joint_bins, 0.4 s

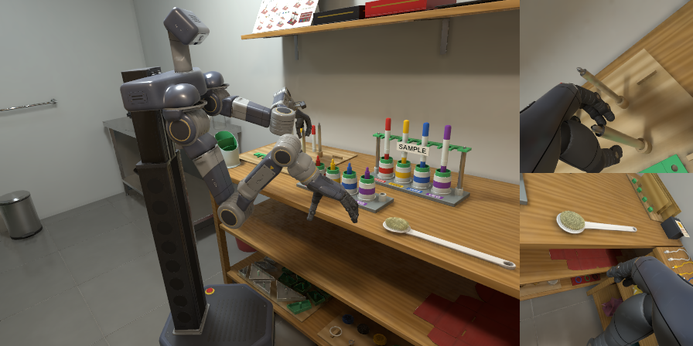R joints 12 26 15 109 10 -100 -22, 481 -321 130, 0 0 -100, 100 0 0, 96, tips 15 -12 123, 21 106 124, 4 106 125, -13 107 122, -28 104 102. L joints -18 75 85 106 -52 -71 -44, 444 467 159, 0 0 -100, -71 -70 0, 33, tips 15 -23 125, 24 -71 125, 7 -71 125, -10 -40 66, -22 -39 60. Torso joints 575. Base. Camera 383 -1173 602, -10 93 -36, 99 7 -9

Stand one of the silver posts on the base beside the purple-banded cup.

128 128 128 128 128 128 128 255 128 128 128 128 128 128 128 128 128 128 128 128 128 128 128 128 128 128 128 128 128 128 70 128 124 128 128 131 128 127 131 128 128 128 128 128 128 128 128 128 128 128
